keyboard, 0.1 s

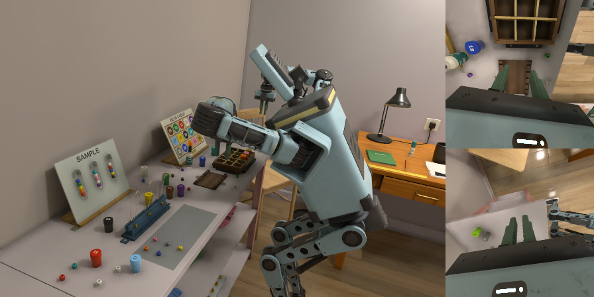R 273 494 1801, 0 100 1, 92 1 -39, 13. L 46 579 1338, 1 100 1, 83 0 -56, 42. Base. Camera 677, 3 38 93, 100 -8 0

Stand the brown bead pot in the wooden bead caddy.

L> a18 f1 s21 q1
